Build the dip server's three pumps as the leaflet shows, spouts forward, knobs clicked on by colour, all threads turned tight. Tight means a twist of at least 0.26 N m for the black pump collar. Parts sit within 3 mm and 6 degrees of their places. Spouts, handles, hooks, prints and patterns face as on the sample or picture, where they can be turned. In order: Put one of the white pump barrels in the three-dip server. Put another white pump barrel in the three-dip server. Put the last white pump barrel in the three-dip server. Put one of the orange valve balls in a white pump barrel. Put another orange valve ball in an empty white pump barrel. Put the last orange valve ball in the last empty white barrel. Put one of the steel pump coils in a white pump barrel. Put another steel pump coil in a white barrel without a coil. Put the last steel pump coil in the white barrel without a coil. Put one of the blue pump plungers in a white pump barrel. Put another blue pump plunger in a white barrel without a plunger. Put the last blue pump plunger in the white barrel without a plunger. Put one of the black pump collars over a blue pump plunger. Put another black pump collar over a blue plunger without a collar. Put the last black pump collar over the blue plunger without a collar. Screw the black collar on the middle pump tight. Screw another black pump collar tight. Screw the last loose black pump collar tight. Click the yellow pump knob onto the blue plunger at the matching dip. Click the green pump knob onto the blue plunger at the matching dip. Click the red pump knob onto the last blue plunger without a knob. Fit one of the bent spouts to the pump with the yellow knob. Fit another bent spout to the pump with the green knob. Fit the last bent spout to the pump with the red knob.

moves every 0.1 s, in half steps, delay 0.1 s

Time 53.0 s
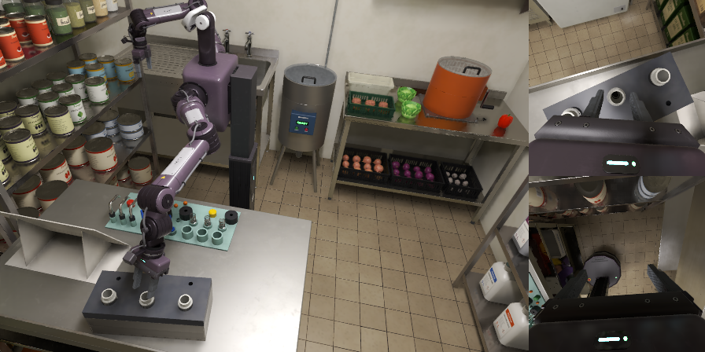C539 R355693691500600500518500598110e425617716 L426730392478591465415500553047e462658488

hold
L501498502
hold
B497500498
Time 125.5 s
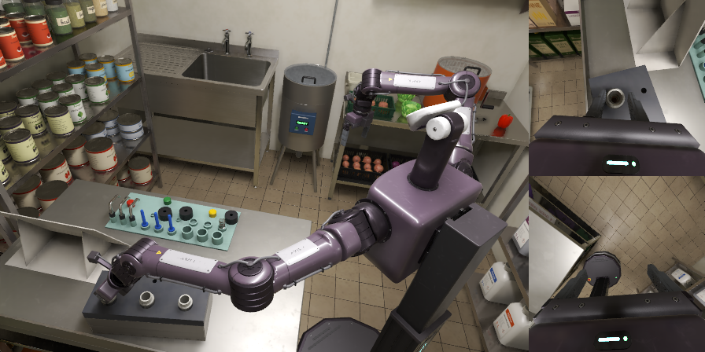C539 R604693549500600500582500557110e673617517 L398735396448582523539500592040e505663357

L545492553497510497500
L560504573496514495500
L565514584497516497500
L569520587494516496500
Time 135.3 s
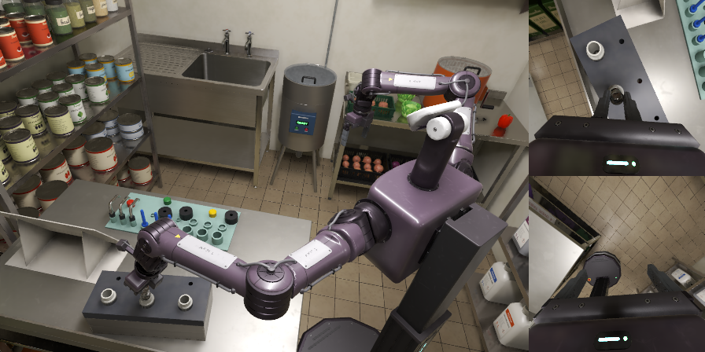C539 R605693549500600500582500557110e673617517 L426727394471594519554500584024e513654348

L504508499
L504504499
hold
hold
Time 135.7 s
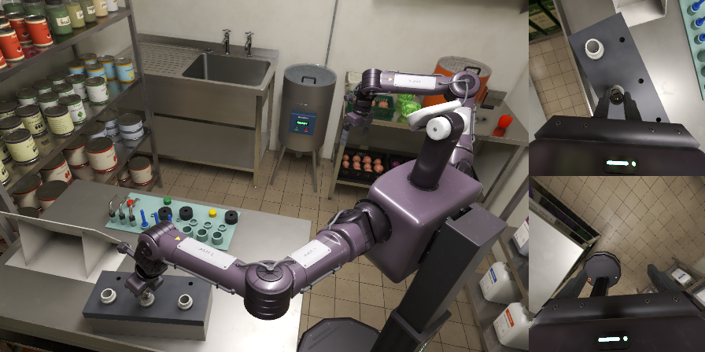C539 R604693549500600500582500557110e673617517 L426730394471594519554500584024e513654348

hold
L502510499
L502520499
L504524501
L504522501
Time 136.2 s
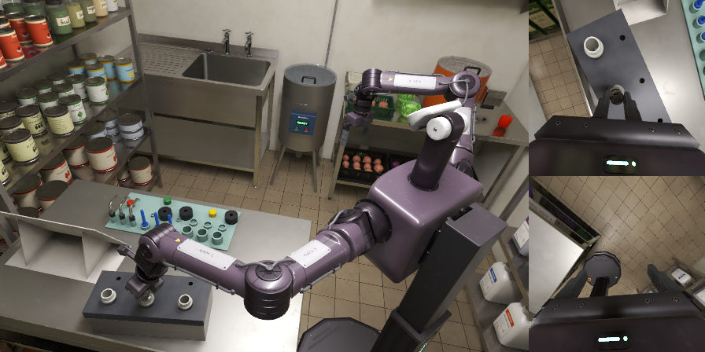C539 R605693549500600500582500557110e673617517 L426732394471594519554500584024e512655348

L504516499
L504510499500500500515
hold
hold
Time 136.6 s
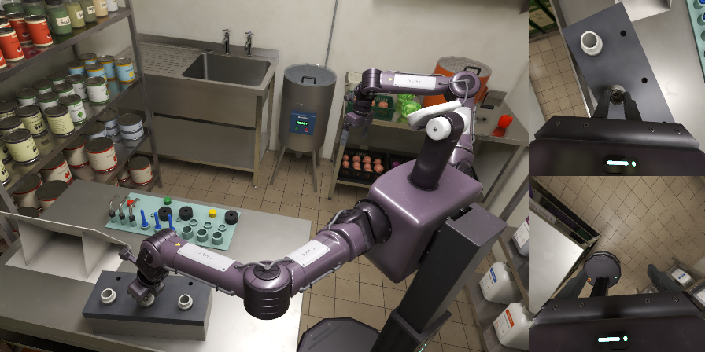C539 R604693549500600500582500557110e673617517 L426737394471594519554500584024e512655348

hold
hold
hold
L501488504
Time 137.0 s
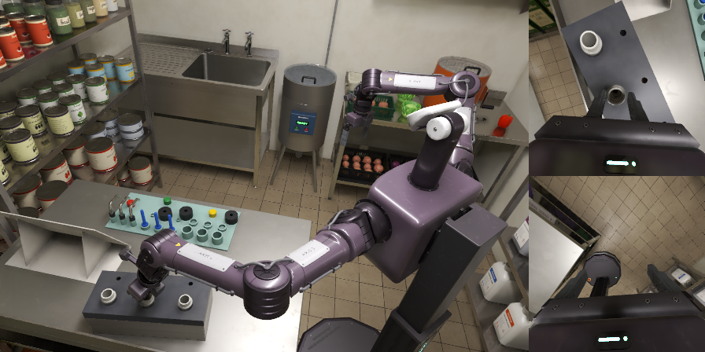C539 R605693549500600500582500557110e673617517 L426737394471594519554500584039e512655348

L501478510
L501480535503500503500
L500488565504500505491
L499498587504500505500
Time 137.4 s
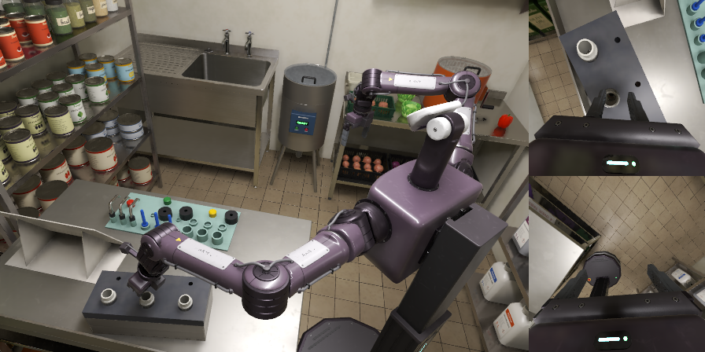C539 R605693549500600500582500557110e673617517 L426734399470593520554499584039e511656349

L499506599504500505500
L500512603504498507500
L500512601505498509500
L500510601504500507500
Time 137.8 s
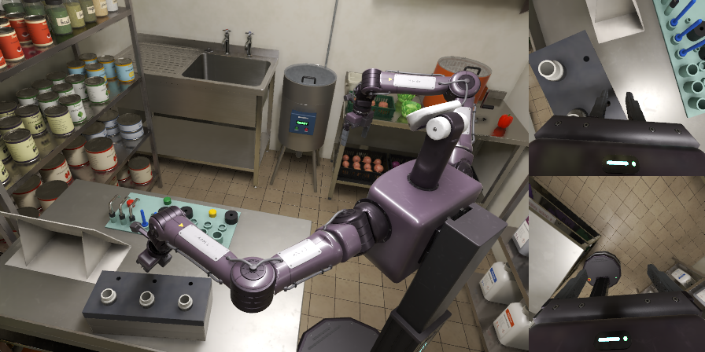C539 R604693550500600500582500557110e672617517 L425736421466591522553500584030e505663356

L500508601504500507500
L498510602504498507500
L498512602504498507500
L498510604505500509500
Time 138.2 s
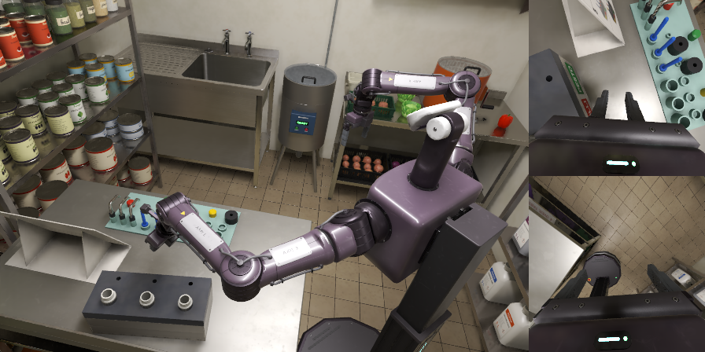C539 R605693549500600500582500557110e673617517 L423738444461589525553499585030e499673368

L500510601505500509500
L500510601504500507500e486526578
L500510601504498507500
L499508599505498509500
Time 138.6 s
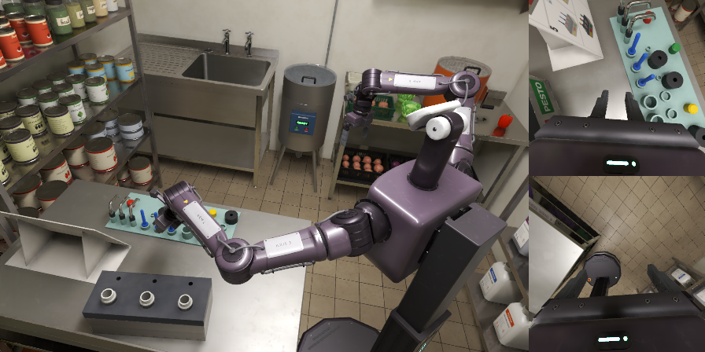C539 R604693549500600500582500557110e673617517 L422742470456585528552500585030e494681388

L500512595502500508500
L499514580502500506500
L502514563504500505500
L502514537
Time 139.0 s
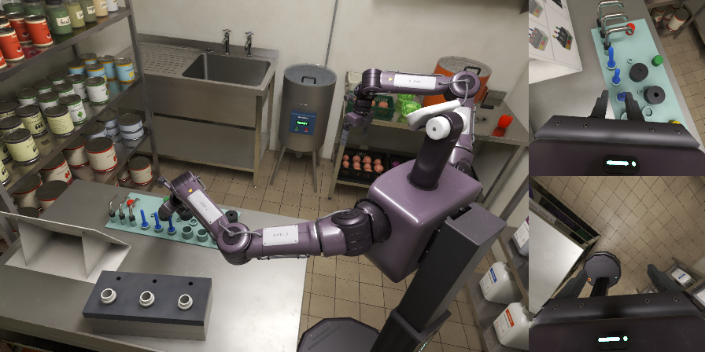C539 R604693550500600500582500557110e673617517 L421745487453583529552500585030e494684401

L501510516
R503498497 L504506505501500502500
hold
hold
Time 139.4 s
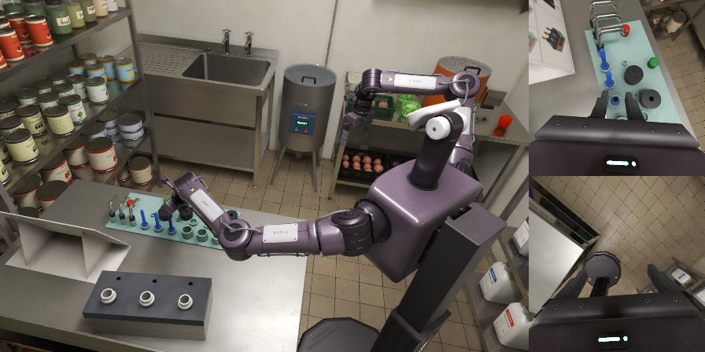C539 R605693549500600500582500557110e673617517 L421747491451582529552500585030e495686405

L502498499
hold
hold
hold
L503506497
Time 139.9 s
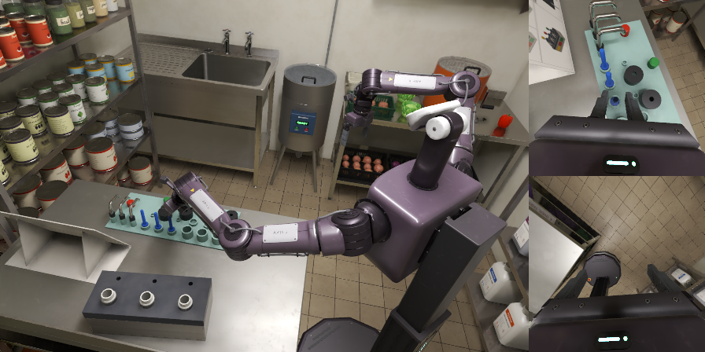C539 R605693549500600500582500557110e673617517 L421747491451582530552500585030e495686405

L501518497503498501500
L501532497
L502540499
L504534499
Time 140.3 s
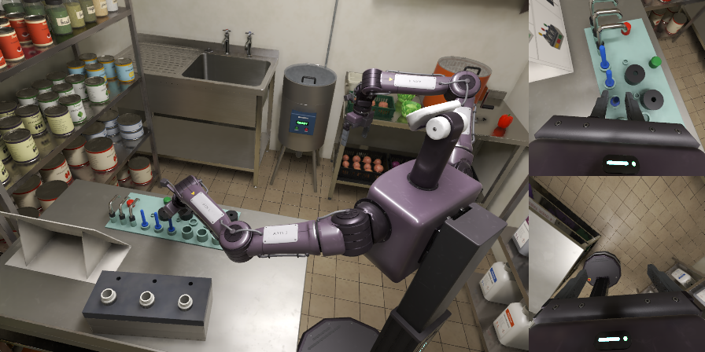C539 R605693549500600500582500557110e673617517 L421752491451582530551500586030e495688405

L504524499
L504510499
L504500499
hold
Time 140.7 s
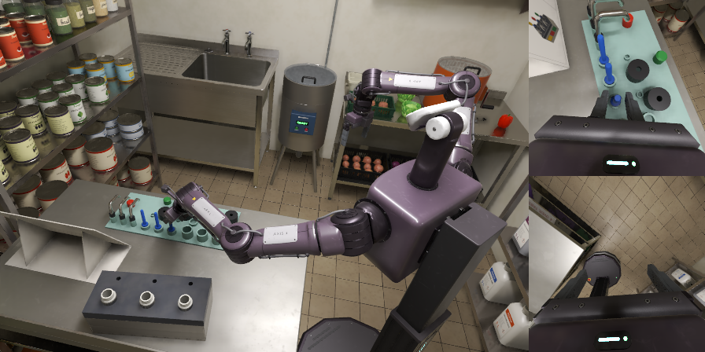C539 R604693549500600500582500557110e673617517 L421758491451582530551500586030e496690406

L501496497500500500477
hold
hold
hold
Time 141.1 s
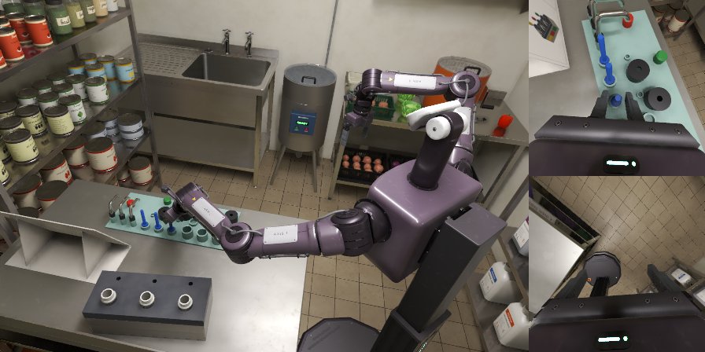C539 R605693549500600500582500557110e673617517 L420758491451582530551500586029e496690406

hold
hold
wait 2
L504482499
L504464499
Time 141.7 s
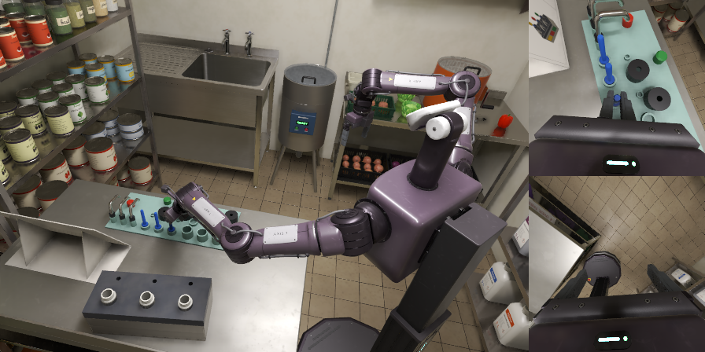C539 R605693549500600500582500557110e673617517 L420758491451582530552500586011e496690406

L506438492500498500500
L510422480500496500500e490470482
L518422452500492500500
L526430426500486500500
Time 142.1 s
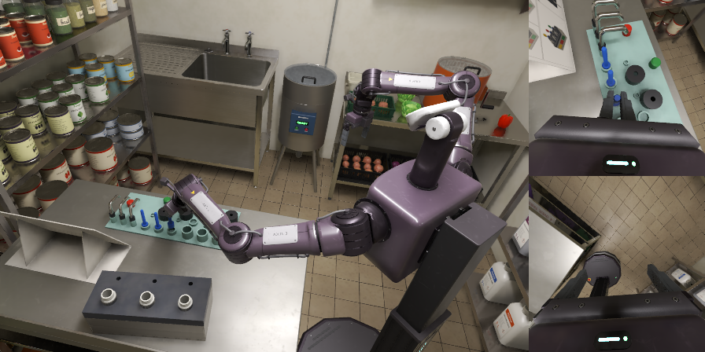C539 R604693549500600500582500557110e673617517 L421746489450582529550500586011e494686402

L531446408500482500500
L532458399500480500500
L535468396497480499500
L535472396497480499500
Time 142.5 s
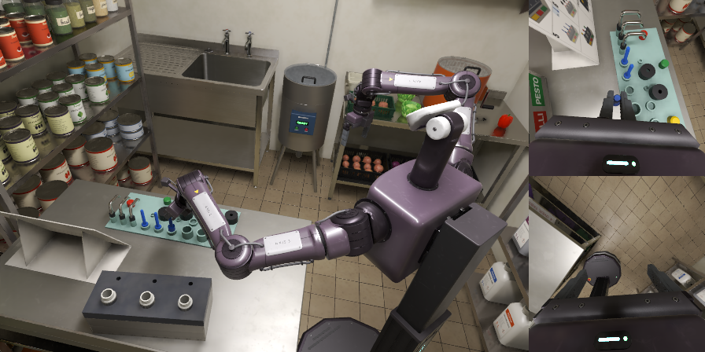C539 R605693549500600500582500557110e673617517 L427734470447581523539499592011e494681385

L535474396499480498500
L537474395500478500500
L537474393500478500500
L537472395499480498500
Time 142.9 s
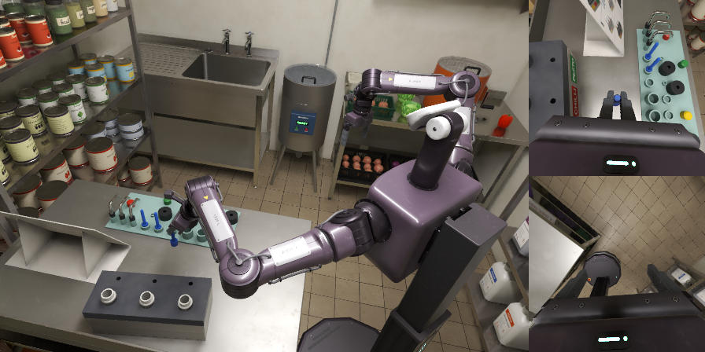C539 R604693549500600500582500557110e673617517 L435728448444581514524500597011e499672367

L537472395499480498500
L535474396500480500500
L537474393500480500500e554446440
L537472395499480498500
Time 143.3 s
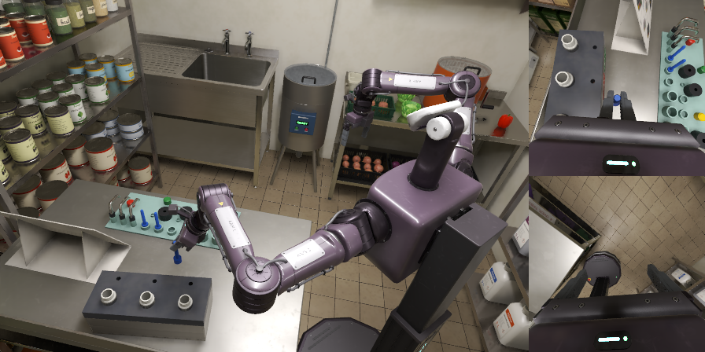C539 R605693549500600500582500557110e673617517 L443722425442581506509500600011e508658352

L536472398500480500500
L533476403500480500500
L529482417500484500500
L524490433500486500500
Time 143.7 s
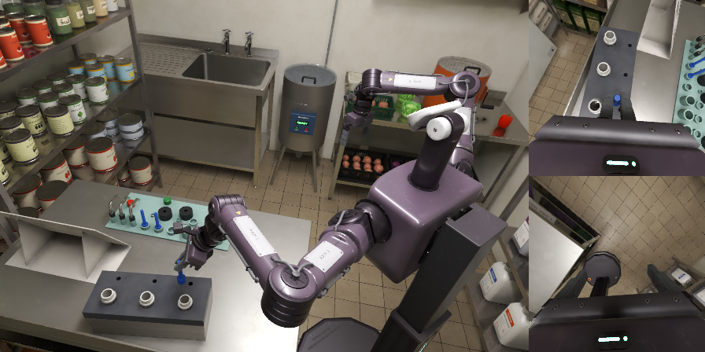C539 R605693549500600500582500557110e672617517 L450716403442582497494500600011e524647340

L516500459
L510506478499496498500
L505506490
hold
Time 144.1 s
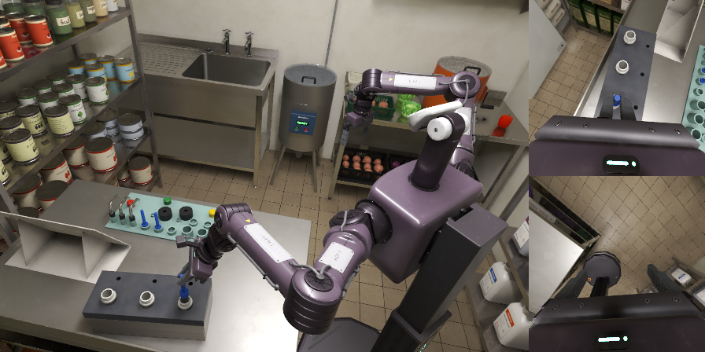C539 R605693549500600500582500557110e672617517 L454716392443582493487500599011e532644336

hold
hold
L504498499501500502500
hold
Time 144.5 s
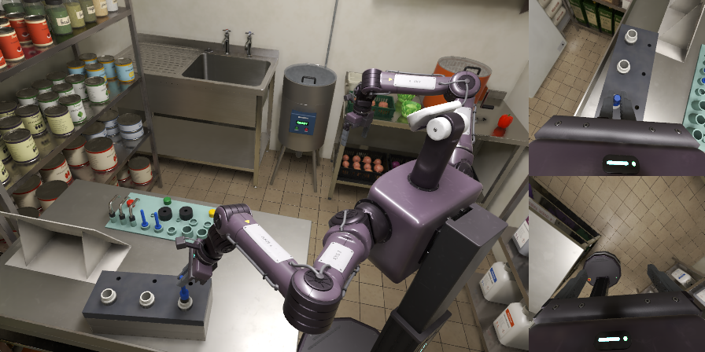C539 R605693549500600500582500557110e672617517 L454717392443582493487500599011e532643336

hold
L503502497
L503508495498500501500
L503512497
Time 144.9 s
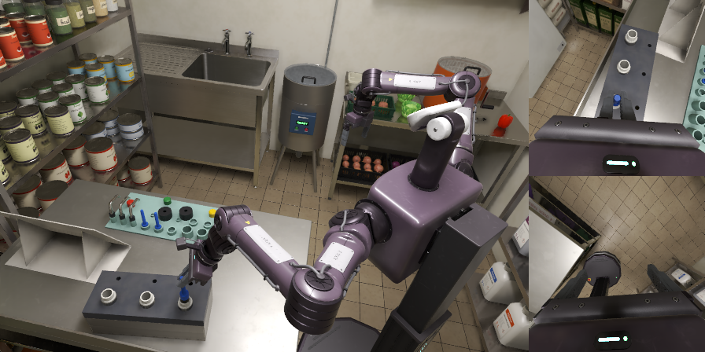C539 R604693549500600500582500557110e672617517 L454718392443582493487500599011e532643336

L504514499
L504516499
L504520499
L504524499
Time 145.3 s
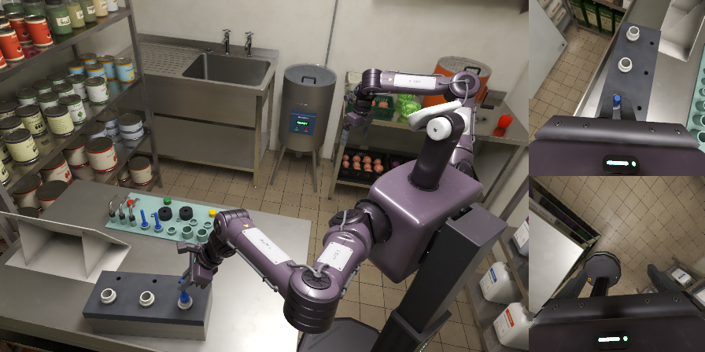C539 R605693549500600500582500557110e672617517 L454721391442581492487500599011e531643336

L504530499
L504532499
L504532499
L504528499
